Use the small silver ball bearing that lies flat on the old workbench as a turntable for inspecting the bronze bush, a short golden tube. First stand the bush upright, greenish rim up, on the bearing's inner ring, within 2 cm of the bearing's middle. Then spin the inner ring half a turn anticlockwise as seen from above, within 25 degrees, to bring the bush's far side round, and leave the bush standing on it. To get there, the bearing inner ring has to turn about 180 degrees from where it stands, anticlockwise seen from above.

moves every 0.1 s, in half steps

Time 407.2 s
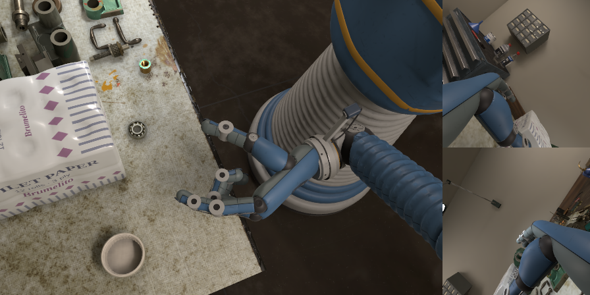C568 R477668461488485402403479515154t526483696i537667699m507668700r478668694e527590548 L507669307404508529529499596080t527501698i527360700m511430620r481436606e607598250

L463558658488502460500t500489500i500512500
L463558658488504460500t500488500i500512500
L463558658488504460500t500488500i500512500
L463556658488504460500t500489500i500512500
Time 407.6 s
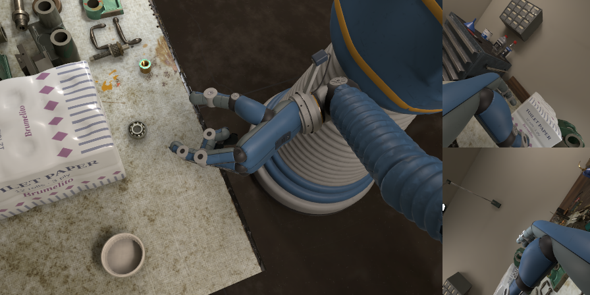C568 R477668461488485402403479515154t526483696i537667699m507668700r478668694e527590548 L501680331408529528529500596060t527488698i527376700m511430620r481436606e589602265

L463556658488504460500t500489500i501512500
L461556658488504460500t500489500i500505500e409518622
L461558658488504460500t500489500i500505500e417524626
L459562656490504460500t500489500i500503500
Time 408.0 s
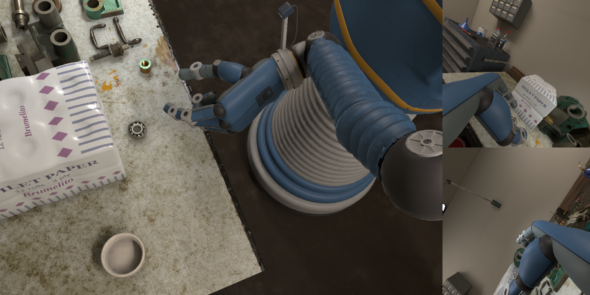C568 R477668461488485402403479515154t526483696i537667699m507668700r478668694e527590548 L495690355416548525529501596041t527475698i527385700m511430620r481436606e575605285

L455566652490504462500t500489500
L455568638492504466500t500497499i500505499m500500499
L454564618492504472500t500490498i501512498m500500496r500499496
L462556592494504478500t500496500i500502500m500499500r500499500
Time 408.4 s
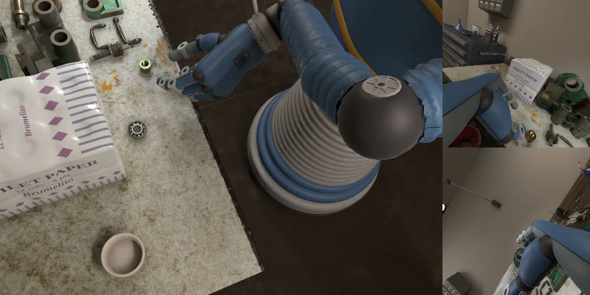C568 R477668461488485402403479515154t526483696i537667699m507668700r478668694e527590548 L488702377427564523530500595028t527465697i528392699m511430618r481435605e565610305

L470544564496504484500t500490499i500505499m500500498r500500498
L482528540498502490500t500501501i499494501m500500503r500501502
L490514520i499495501
L498504506r500500502
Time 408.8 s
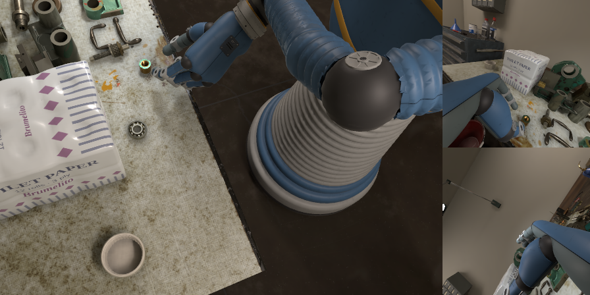C568 R477668461488485402403479515154t526483696i537667699m507668700r478668694e527590548 L485709386432570522531500595024t527461698i527390700m511430619r481436606e563613314

hold
hold
L502496498
hold
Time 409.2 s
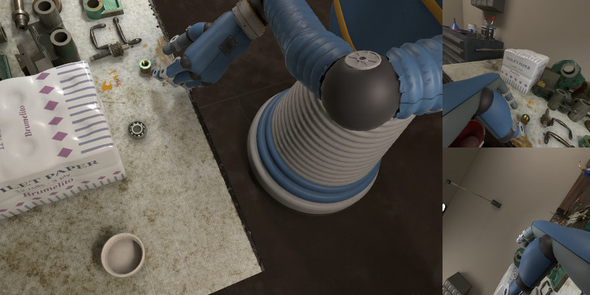C568 R477668461488485402403479515154t526483696i537667699m507668700r478668694e527590548 L485709386432570522531500595027t526462698i527388700m511430620r481435606e563613314

hold
hold
L504494498
hold
L504494498
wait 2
L490504500
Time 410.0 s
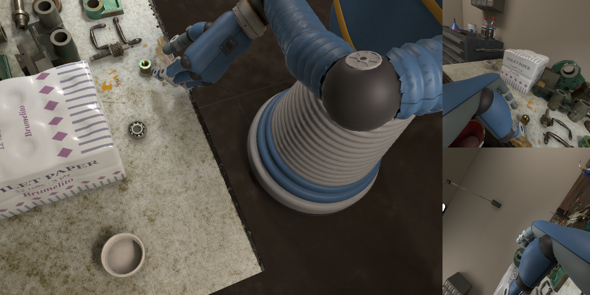C568 R477668461488485402403479515154t526483696i537667699m507668700r478668694e527590548 L485709386432570522531500595027t526462698i527388700m511430620r481435606e563612314

L478514502
L464526504e500528520
L456534506
L456534506
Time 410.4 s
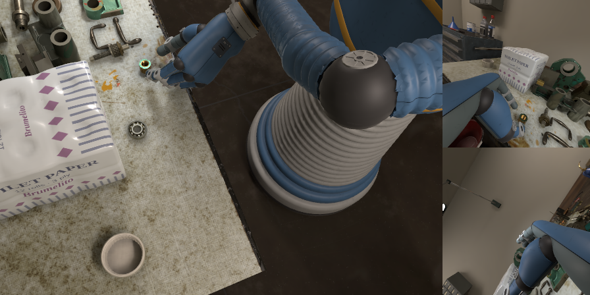C568 R477668461488485402403479515154t526483696i537667699m507668700r478668694e527590548 L480712387432570522531500595027t526462698i527388700m511430620r481435606e563615316

L460530506t500499500i500502500
L470524506t500498500
L480516504
L490508504t500499500
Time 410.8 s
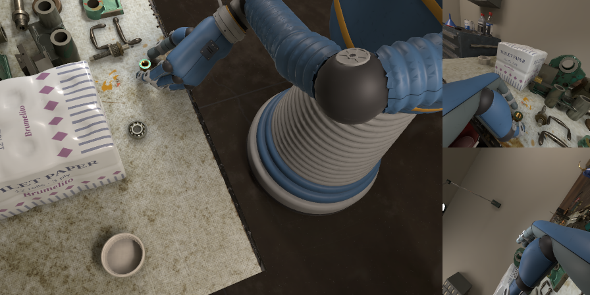C568 R477668461488485402403479515154t526483696i537667699m507668700r478668694e527590548 L474717388432570522531500595024t527460698i527390700m511430620r481435606e562618320

hold
hold
Lt500497500i501505500
Lt500489500i502513500
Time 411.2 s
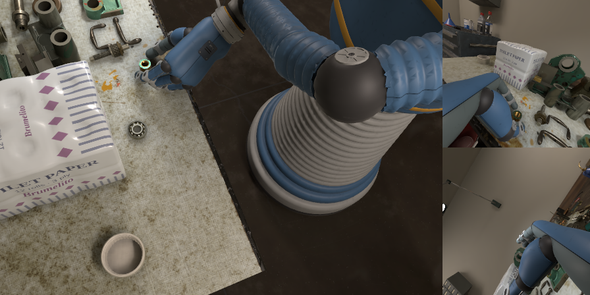C568 R477668461488485402403479515154t526483696i537667699m507668700r478668694e527590548 L474718389432570522531500595023t527460698i528391700m511430620r481435606e562619320

Lt500489500i502513500
Lt499489500i500506500
Lt500498499i500505498m500500499
Lt501489496i502514495m500500496r500500496
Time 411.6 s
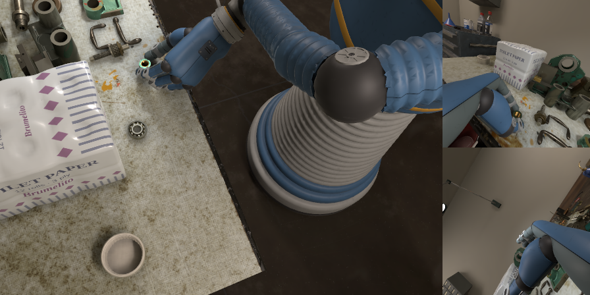C568 R477668461488485402403479515154t526483696i537667699m507668700r478668694e527590548 L474718389432570522531500595011t526451699i529399701m511430620r481435606e562619320

Lt502481493i504523492m500501495r500500495
Lt503476492i504524492m500501495r500500495
Lm500500495r500500495
Lm500500495r500499495
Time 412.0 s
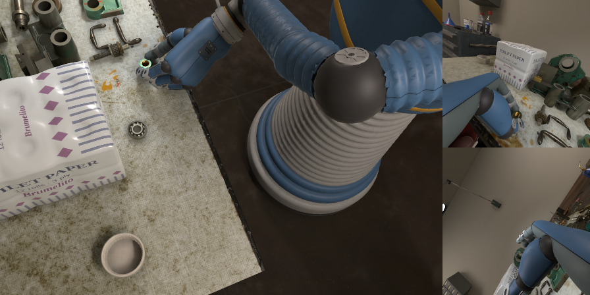C568 R477668461488485402403479515154t526483696i537667699m507668700r478668694e527590548 L474718388432570522531500595009t526451697i529402699m511431614r481435600e563619320

L502496498i504524492m500500495r500499495
Lm500500495r500499496
Lm500500495r500499496
L502494498m500500495r500499496
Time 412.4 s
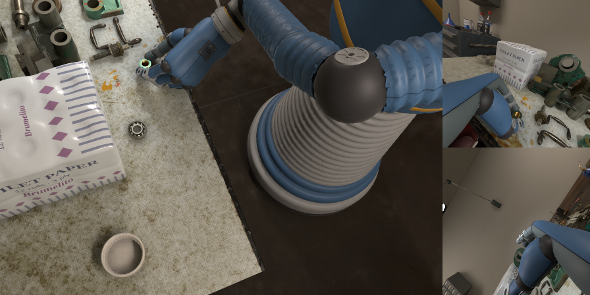C568 R477668461488485402403479515154t526483696i537667699m507668700r478668694e527590548 L473718388432570522531500595009t526451697i530402700m511430607r481434594e563619320

L504478492m500499496r500499496
L506460482
L508438458500496500500m500498497r500498498
L510426434500490500500
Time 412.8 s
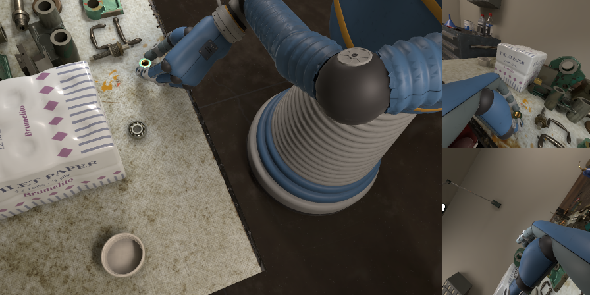C568 R477668461488485402403479515154t526483696i537667699m507668700r478668694e527590548 L474714386432570522531500595010t526451697i530402700m511429603r481432590e562616318

L512434402500484500500
L515454376500478500500
L517480358500474500500e524490428
L517498354500474500500e528506430
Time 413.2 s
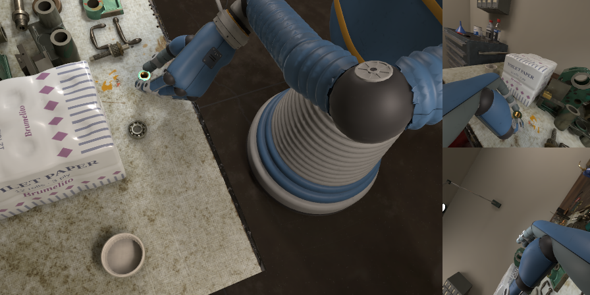C568 R477668461488485402403479515154t526483696i537667699m507668700r478668694e527590548 L475706370431570515522500598010t526451697i530402700m511428601r481431590e565609307

L515512364500476500500
L514520384500482500500
L512522410500486500500
L510518434
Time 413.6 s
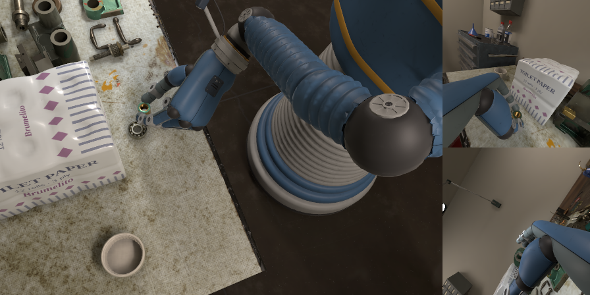C568 R477668461488485402403479515154t526483696i537667699m507668700r478668694e527590548 L477709350429570508511500599010t526451697i530402700m511428601r481431590e569610297

L508512458
hold
hold
hold
